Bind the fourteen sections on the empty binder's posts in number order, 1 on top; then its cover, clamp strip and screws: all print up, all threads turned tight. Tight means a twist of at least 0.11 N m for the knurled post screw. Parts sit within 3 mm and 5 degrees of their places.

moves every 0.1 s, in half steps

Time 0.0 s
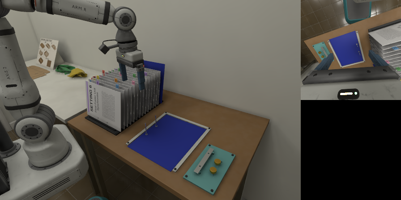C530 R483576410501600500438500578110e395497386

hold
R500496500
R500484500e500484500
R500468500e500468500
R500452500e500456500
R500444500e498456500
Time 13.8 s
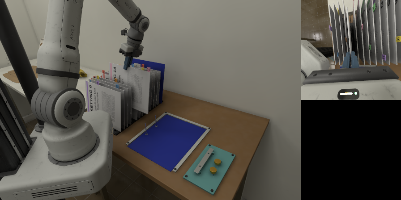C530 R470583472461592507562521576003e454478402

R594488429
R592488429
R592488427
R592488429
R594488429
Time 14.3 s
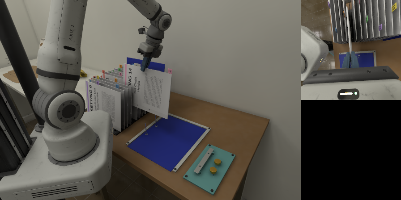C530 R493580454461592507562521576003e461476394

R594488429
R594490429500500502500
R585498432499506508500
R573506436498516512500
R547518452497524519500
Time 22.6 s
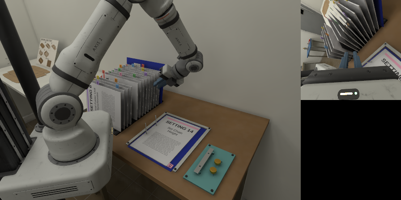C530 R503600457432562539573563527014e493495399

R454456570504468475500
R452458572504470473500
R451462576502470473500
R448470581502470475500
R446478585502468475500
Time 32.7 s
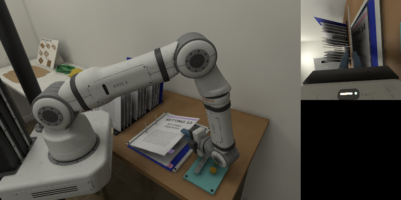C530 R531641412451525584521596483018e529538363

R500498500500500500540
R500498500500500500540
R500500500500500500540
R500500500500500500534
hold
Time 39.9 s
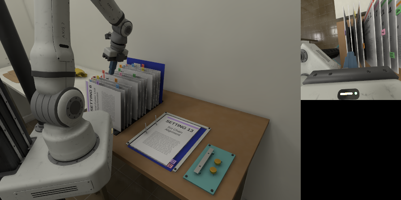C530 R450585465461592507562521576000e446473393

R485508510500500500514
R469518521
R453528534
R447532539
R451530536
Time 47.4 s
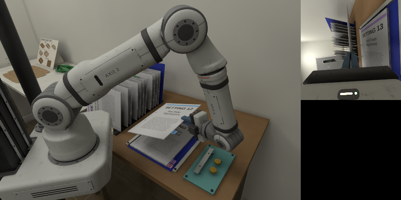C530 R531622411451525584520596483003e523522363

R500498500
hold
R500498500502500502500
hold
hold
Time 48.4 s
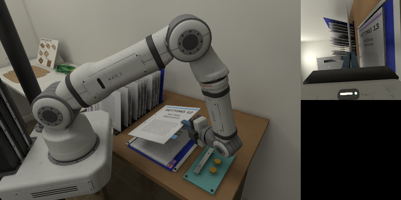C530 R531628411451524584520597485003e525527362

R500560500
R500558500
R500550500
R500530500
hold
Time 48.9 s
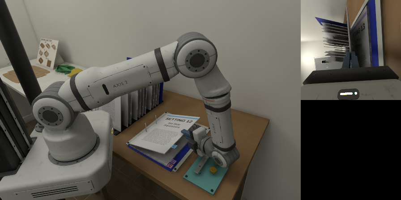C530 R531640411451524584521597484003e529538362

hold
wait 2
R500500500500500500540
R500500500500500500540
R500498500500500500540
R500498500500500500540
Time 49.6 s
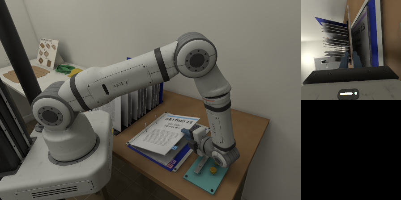C530 R531640411451525584521596484018e529538362

R498498500500500500540
R498500500500500500540
R500500500500500500540
R500500500500500500537
hold
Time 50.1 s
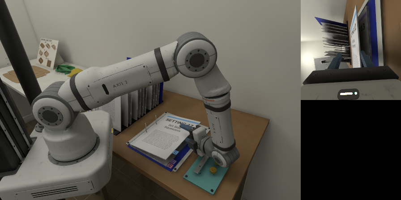C530 R531640411451525584521596484063e529538363

hold
hold
hold
R502498498
R516498487
R529492475
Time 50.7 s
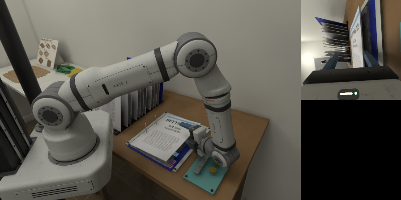C530 R532640411451525584521596484078e529538362

R530472473
R520448485502496498460
R494432513502488490460
R468432539501478482460
R450440556503472477460
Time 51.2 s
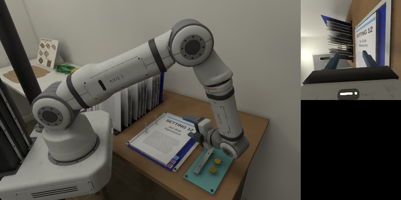C530 R534628411447527580528595486067e526528363

R445450561502470475460
R445456561504470475460
R445456563504470473465
R445458563504470473500
R445458563502468473500
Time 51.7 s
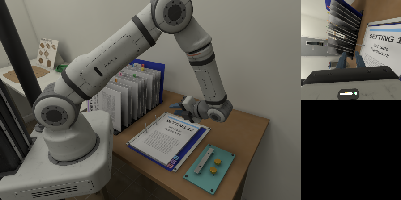C530 R520616426435539566551586499022e515512379

R447458561502468473500
R447458561502470473500
R449458561504470475500
R447458561504470475500
R449458563504468473500
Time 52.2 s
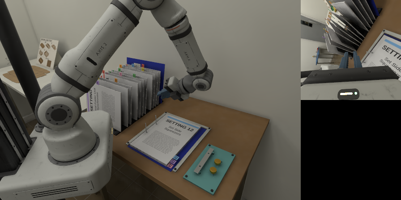C530 R507606442430553548567572517014e500498392

R449456563502470473500
R451456562502470473500
R451458562502470475500
R451460562504468475500
R449462565504470475500
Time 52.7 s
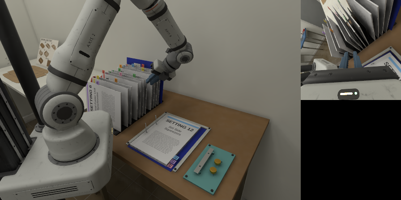C530 R495595458434568531574555537014e482489401

R448468567504470473500
R444474571502470473500
R439482578502470473500
R436492583504470475500
R433500587504470475500
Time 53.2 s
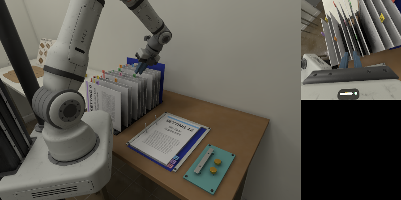C530 R480590477445582517573537558014e468485408

R433506587503472477500
R434510585503474477500
R440512580503476479500
R449510565503480483500
R463506546502486488500
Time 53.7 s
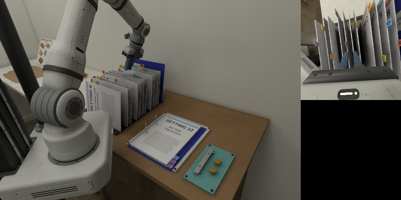C530 R464592497458591507563523574014e458489420

R481502523501492494500
R495500509
hold
hold
hold
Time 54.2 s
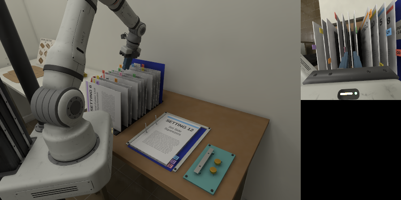C530 R462592500461592506561521576014e456490423

R497514496
R497530494
R495542493
R495544493
R493542493
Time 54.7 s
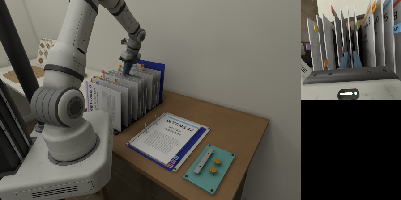C530 R461601499461592506561521576014e457492425

R495534493
R497520496
hold
hold
R500500500500500498486
hold
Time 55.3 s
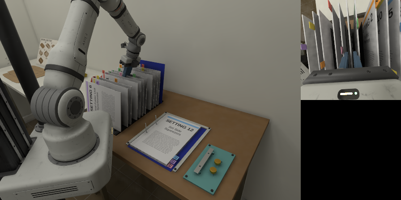C530 R461604498461592506561521576014e457494426

hold
hold
hold
hold
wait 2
R504476499
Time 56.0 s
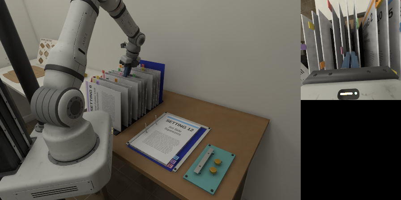C530 R461604499462592506562520576003e457493426

R512450498
R527422492
R544410481
R565422464
R581442447
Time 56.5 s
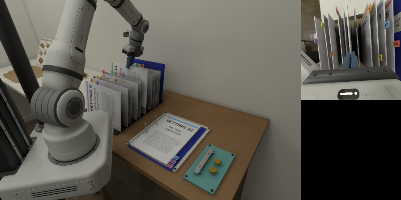C530 R469588495462592506562520576003e458487418

R591466435500500502500
R595478431
R594488427
R592488427
R592486429
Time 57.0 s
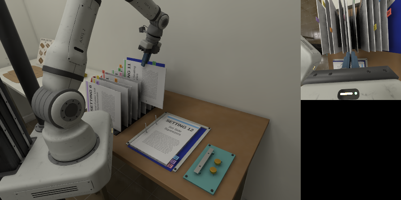C530 R492582477461592506562521576003e466484408

R592486429500500500500
R594486429
R594488427
R592488429
R590490429500502502500
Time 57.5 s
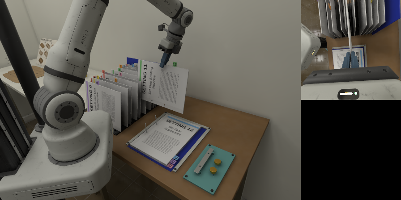C530 R515579459461592507562521576003e475484400

R578496429499508506500
R562504432498516514500
R534516442497524521500
R511522456498530525500
R498526462496530527500
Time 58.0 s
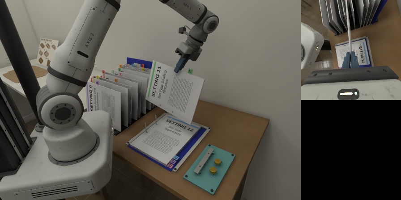C530 R528581444451586513569530566003e486488394

R496524464496530527500
R498526464496530527500
R498526464496530527500
R498526464496530527500
R498526464496530527500
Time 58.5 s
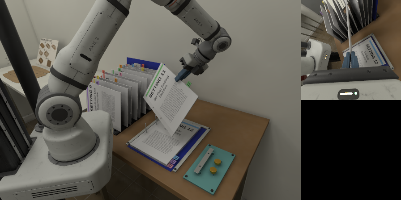C530 R528588435437573525575549545003e494492389

R501526465496532527500
R500528464496530527500
R500528464496530527500
R501528465498530527500
R501528465498530527500
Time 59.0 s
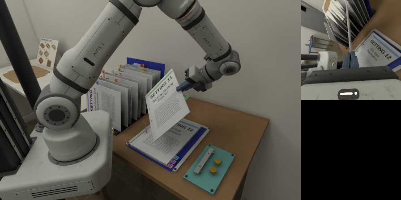C530 R528595426431559542571566524003e503498383

R501530465498530529500
R503530465496530529500
R503530465496530529500
R505530465496530527500
R503532465498530527500
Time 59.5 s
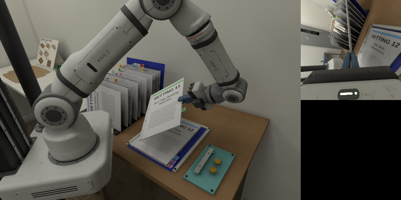C530 R529603417432543559557582505003e511505374

R505532465498530527500
R505532465496530527500
R505534465496530527500
R503536469498530527500
R499544480498528527500
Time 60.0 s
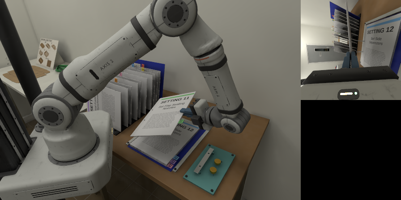C530 R530612409442531575536593490003e518513364

R495550491498526525500
R494548501497522521500
R493538505498516514500
R494522503499508508500
R496508501
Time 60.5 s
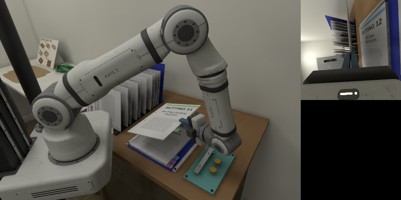C530 R529623408451524584520597484003e523522360

R500498500502500502500
hold
hold
R502510500
R502520500502498500500
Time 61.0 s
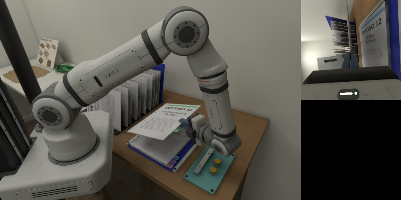C530 R529623408451524584519597484003e523523360

R500526502
R500528502
R500540500
R500554500
R498558500
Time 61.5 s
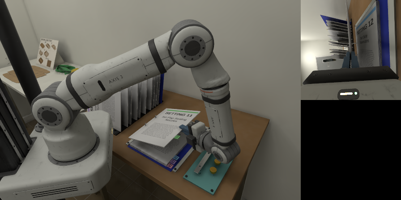C530 R529633408450523584520597485003e527531360

R498550500
R498528500
R500510500
hold
hold
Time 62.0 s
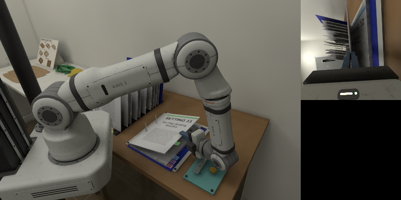C530 R529640408451523584520597485003e529538360

R498498498500500500540
R498498500500500500540
R500498500500500500540
R500500500500500500540
R500500500500500500540
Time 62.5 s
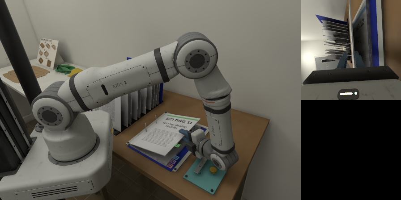C530 R529640408451524584520597485027e529537360

R500500500500500500540
R500498500500500502540
R500498500500500500532
hold
hold
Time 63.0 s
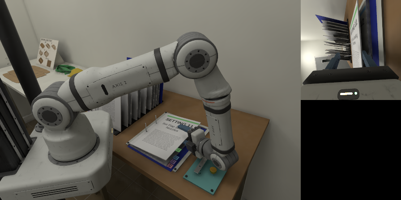C530 R529639408451524584520597485072e529537360

hold
hold
R507498493
R523498480
R532484473
R529458477
